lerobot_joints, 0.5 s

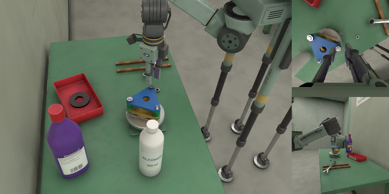R joints 48 112 -68 115 -61 99 118, 600 106 165, 0 0 -100, -70 -71 0, 27. Torso joints 512. Base. Camera 847 765 816, -22 -64 -73, -95 31 2
{"j1.pos": 48.2, "j2.pos": 111.7, "j3.pos": -67.8, "j4.pos": 114.9, "j5.pos": -60.7, "j6.pos": 99.3, "j7.pos": 117.9, "grip.pos": 23, "t1.pos": 512.1, "forward.pos": 0.0, "left.pos": 0.0, "turn_left.pos": 0.0}

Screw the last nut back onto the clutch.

{"j1.pos": 56.1, "j2.pos": 106.0, "j3.pos": -63.1, "j4.pos": 123.5, "j5.pos": -61.0, "j6.pos": 102.2, "j7.pos": 67.9, "grip.pos": 23, "t1.pos": 511.2, "forward.pos": -0.1, "left.pos": 0.0, "turn_left.pos": 0.0}
